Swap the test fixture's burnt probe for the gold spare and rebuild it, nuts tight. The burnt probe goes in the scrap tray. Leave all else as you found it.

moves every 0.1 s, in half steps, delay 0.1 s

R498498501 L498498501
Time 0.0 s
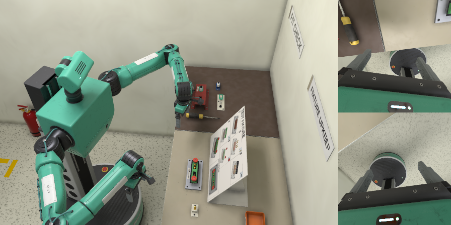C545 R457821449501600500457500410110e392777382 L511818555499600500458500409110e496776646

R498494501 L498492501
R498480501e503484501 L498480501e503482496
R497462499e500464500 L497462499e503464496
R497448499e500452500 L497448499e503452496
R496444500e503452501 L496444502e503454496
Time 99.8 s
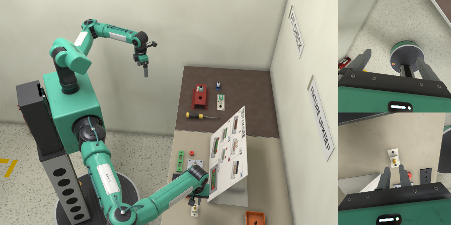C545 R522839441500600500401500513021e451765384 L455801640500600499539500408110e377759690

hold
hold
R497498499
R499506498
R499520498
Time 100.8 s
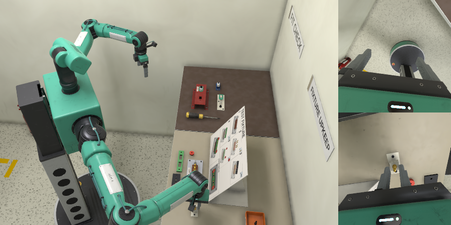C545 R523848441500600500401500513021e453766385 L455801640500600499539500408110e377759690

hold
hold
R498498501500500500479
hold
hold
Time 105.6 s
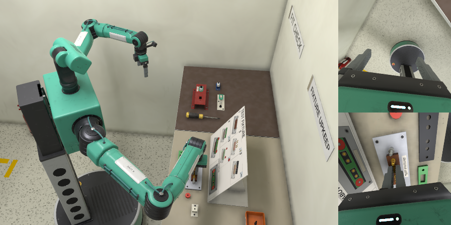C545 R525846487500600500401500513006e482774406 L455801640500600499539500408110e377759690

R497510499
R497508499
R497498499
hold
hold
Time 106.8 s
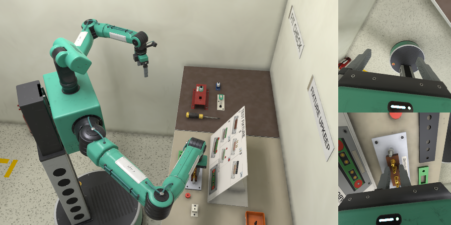C545 R525845487500600500401500513021e482774406 L455801640500600499539500408110e377759690

R491458495
R480466490500500500515
R457478479
R434490467500500500516
R417498460
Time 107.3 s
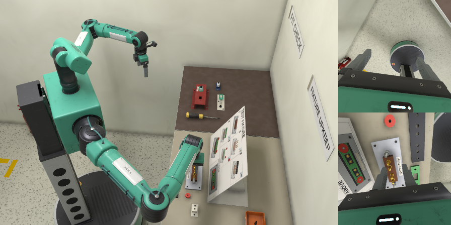C545 R516838483500600500401500513052e476771400 L455801640500600499539499408110e377759690

R414502459
R426512466
R446524475
R472532487
R488534494
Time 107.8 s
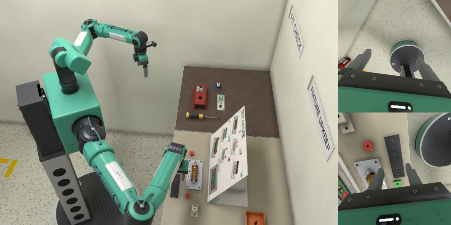C545 R501843476500600500401500513052e465770392 L455801640500600499539499408110e377759690

R497522499
hold
hold
hold
R498512501
R498528501
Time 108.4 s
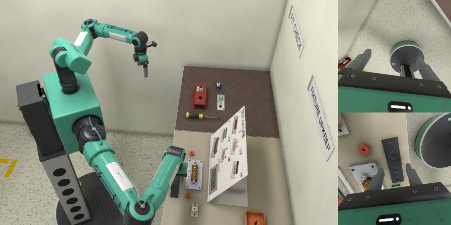C545 R500846476500600500401500513052e465771392 L455801640500600499539500408110e377759690

R498534501
R497532499
R497524499
R497518499
R498508501
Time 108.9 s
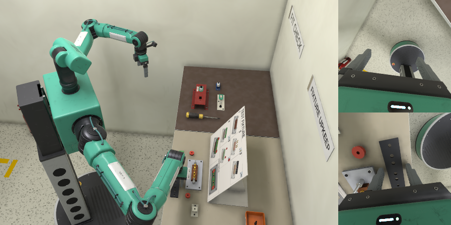C545 R500854476500600500401500513052e466773393 L455801640500600499539500408110e377759690

hold
hold
R497498499500500500476
hold
hold
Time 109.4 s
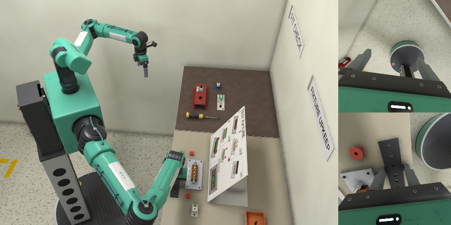C545 R500855476500600500401500513039e467773393 L455801640500600499539500408110e377759690

R500498500
hold
hold
hold
R498478501
R498458501
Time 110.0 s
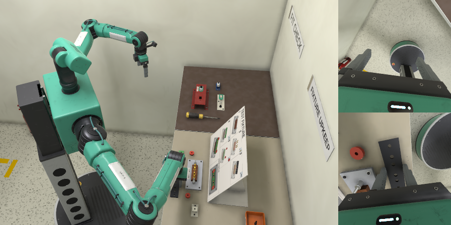C545 R501854476500600500401500513039e466773393 L455801640500600499539500408110e377759690

R504440503
R512436507
R532444520e525492515
R550458531e543498530
R567474543e558504543
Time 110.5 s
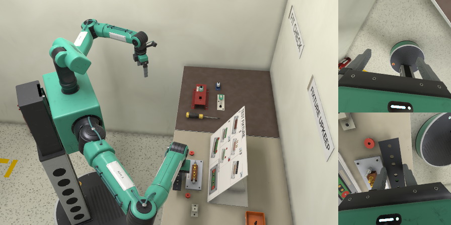C545 R507840479500600500401500513039e470770395 L455801640500600499539500408110e377759690

R577484550e565506553
R573490547
R564494541
R541504527
R522512514
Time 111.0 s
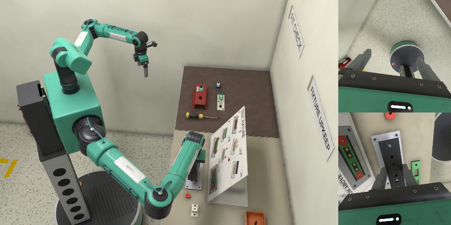C545 R524838490499600500401499513039e483772407 L455801640500600499539500408110e377759690

R507510506
hold
hold
hold
R497500499
R497504499
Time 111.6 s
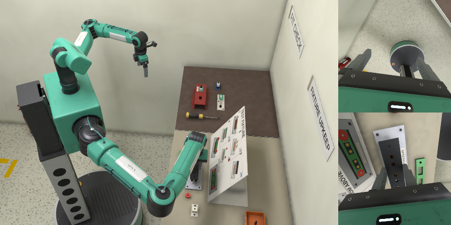C545 R525840491500600500401500513039e484773408 L455801640500600499539500408110e377759690

R499508498
R499510498
R497508499
R498508501
R498508501
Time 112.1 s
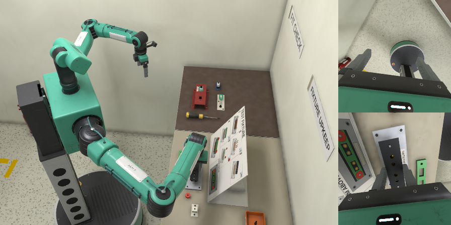C545 R525842491500600500401500513039e484774408 L455801640500600499539500408110e377759690

R497508499
R497508499
R497510499
R498510501
R499508498
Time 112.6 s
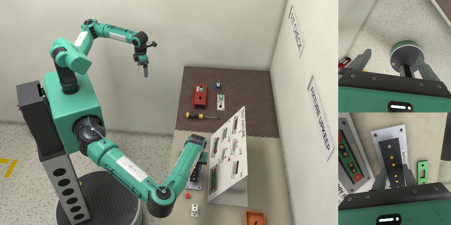C545 R525845491500600500401500513039e484775409 L455801640500600499539500408110e377759690

R499508498
R497508499
R498508501
R498508501
R498506501
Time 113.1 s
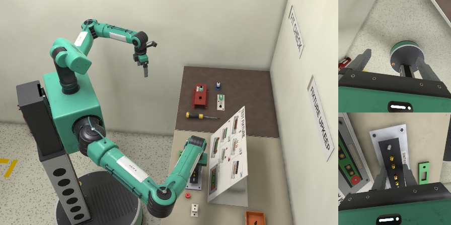C545 R525847491500600500401500513039e484775409 L455801640500600499539500408110e377759690

hold
hold
R497502499
R497500499500502500514
R497498499
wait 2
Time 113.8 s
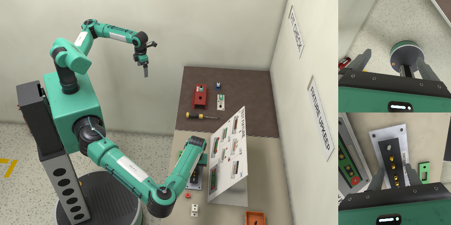C545 R525847491500600500401500514053e484775409 L455801640500600499539500408110e377759690

R498494501
R498478501
R498460501
R494454505
R486460513500500500495
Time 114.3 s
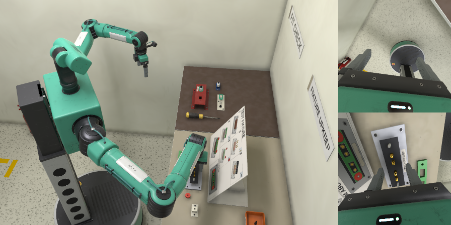C545 R525841491500600500401500514053e484774408 L455801640500600499539500408110e377759690

R470474534
R455488555500498500491e526500532
R441498572e536502543
R437502577
R443512567
